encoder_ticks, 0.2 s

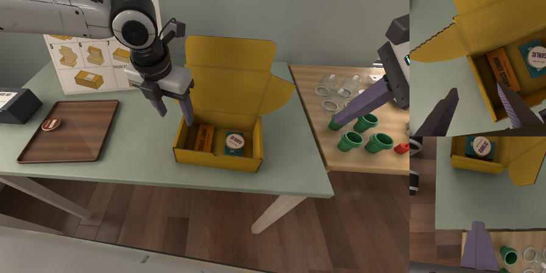R joints 122 59 -112 110 105 -78 -40, 462 -252 188, 18 14 -98, 98 -3 17, 0. L joints 111 39 -109 111 93 -71 55, 473 139 124, 21 -6 -98, -26 -97 1, 73. Torso joints 301. Base. Head 8 53. Camera 144 11 482, 60 9 -80, 15 -99 0
3437,2721,777,3304,3239,1162,1588,0,3310,2490,802,3307,3106,1237,2679,73,301,0,0,2048,2145,2647

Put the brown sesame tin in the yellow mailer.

3437,2720,777,3304,3239,1161,1589,0,3321,2633,787,3331,3110,1227,2490,73,301,0,0,2048,2144,2647
